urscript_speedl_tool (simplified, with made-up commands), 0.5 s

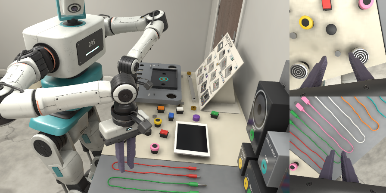R -44 577 557, 0 100 0, -86 0 -51, 18. L -53 667 895, 0 100 1, -28 1 -96, 62. Base. Camera 720, 1 52 85, 100 -2 0

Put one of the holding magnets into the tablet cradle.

right: speedl(in_tool([0.000, 0.000, 0.000, 0.00, 0.00, 0.00]), a=5)
right: rq_move(218)
left: speedl(in_tool([0.000, 0.001, 0.005, 0.00, 0.00, 0.00]), a=5)
left: rq_move(188)
set_base([0.000, 0.000, 0.000])
